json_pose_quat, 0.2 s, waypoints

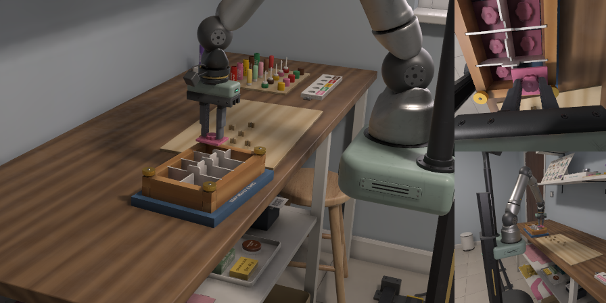R 421 228 109, 0 -1 -100, 100 -8 0, 27. Base. Camera -174 1616 639, 35 -87 -36, -92 -39 4
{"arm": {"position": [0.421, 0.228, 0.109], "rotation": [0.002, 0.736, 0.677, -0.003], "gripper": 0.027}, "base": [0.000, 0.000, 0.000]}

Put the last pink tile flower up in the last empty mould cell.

{"arm": {"position": [0.421, 0.228, 0.100], "gripper": 0.000}}
